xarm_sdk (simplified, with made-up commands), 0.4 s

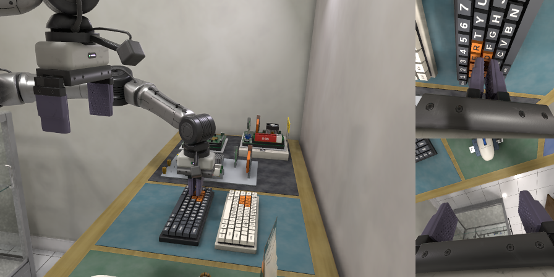R 614 -96 333, 0 0 -100, 0 -100 0, 94. L 673 287 44, 0 0 -100, -99 -11 0, 8. Base. Camera 923 -501 452, -26 92 -30, 96 28 3
right.set_servo_cartesian([613.7, -96.4, 333.4, 180.0, 0.0, 0.0])
right.set_gripper_position(850)
left.set_servo_cartesian([672.6, 287.4, 44.2, 179.8, -0.1, -83.7])
left.set_gripper_position(69)
base.move(0.0, 0.0, 0.0)

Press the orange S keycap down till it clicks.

left.set_servo_cartesian([672.6, 287.3, 39.3, 179.8, -0.2, -83.7])
left.set_gripper_position(63)
base.move(0.2, 0.0, 0.0)
